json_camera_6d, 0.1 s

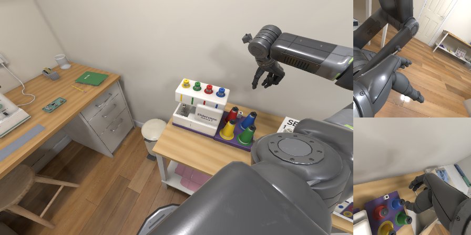R 367 -142 614, -1 65 76, 96 -21 19, 38, tips 15 20 124, 24 74 125, 6 73 125, -10 40 66, -21 39 60. L -227 832 443, 11 97 -21, -99 10 -6, 96, tips 15 12 123, 21 -106 124, 4 -106 125, -13 -107 122, -28 -104 102. Base. Head -37 49. Camera 1419, 1 -65 -76
{"right": {"position": [0.367, -0.142, 0.614], "rotation": [-0.283, -0.733, 0.618, 0.959, -0.209, 0.191], "gripper": 0.038, "thumb": [0.015, 0.020, 0.124], "index": [0.024, 0.074, 0.125], "middle": [0.006, 0.073, 0.125], "ring": [-0.010, 0.040, 0.066], "little": [-0.021, 0.039, 0.060]}, "left": {"position": [-0.227, 0.832, 0.443], "rotation": [0.040, -0.220, -0.975, -0.993, 0.101, -0.063], "gripper": 0.096, "thumb": [0.015, 0.012, 0.123], "index": [0.021, -0.106, 0.124], "middle": [0.004, -0.106, 0.125], "ring": [-0.013, -0.107, 0.122], "little": [-0.028, -0.104, 0.102]}, "base": [0.000, 0.000, 0.000], "head": [-0.650, 0.851]}

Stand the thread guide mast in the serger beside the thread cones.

{"right": {"position": [0.413, -0.115, 0.597], "rotation": [-0.164, -0.752, 0.638, 0.986, -0.123, 0.109], "gripper": 0.038, "thumb": [0.015, 0.020, 0.124], "index": [0.024, 0.073, 0.125], "middle": [0.006, 0.074, 0.125], "ring": [-0.010, 0.040, 0.066], "little": [-0.021, 0.039, 0.060]}, "left": {"position": [-0.227, 0.831, 0.444], "rotation": [0.039, -0.219, -0.975, -0.993, 0.101, -0.063], "gripper": 0.096, "thumb": [0.015, 0.012, 0.123], "index": [0.021, -0.106, 0.124], "middle": [0.004, -0.106, 0.125], "ring": [-0.013, -0.107, 0.122], "little": [-0.028, -0.104, 0.102]}, "base": [0.000, 0.000, 0.000], "head": [-0.650, 0.851]}
